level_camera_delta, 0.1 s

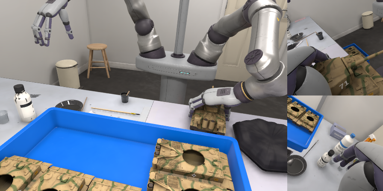R -317 166 734, 0 100 0, -45 0 -89, 106, tips 16 -12 136, 28 115 137, 6 116 138, -18 116 134. L 251 381 579, 3 95 32, 93 9 -35, 106, tips 17 12 136, 28 -114 138, 6 -111 138, -17 -112 133. Camera 412, 1 48 88, 100 -3 0

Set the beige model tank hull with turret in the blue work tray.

R500500500 L495480497500498500488t500478504i499512503m500506500r500505501
